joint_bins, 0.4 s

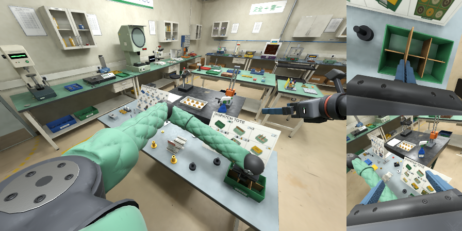R joints 50 29 -26 132 -121 90 17, 673 -63 526, 56 63 -54, 76 -65 4, 110. L joints 76 23 -103 114 -128 80 96, 643 -67 85, 31 -1 -95, -2 -100 0, 2. Torso joints 781. Base. Camera 137 49 757, 67 47 -57, 57 -82 -1

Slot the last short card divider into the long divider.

128 128 128 128 128 128 128 255 126 128 127 126 125 127 128 0 128 128 128 128
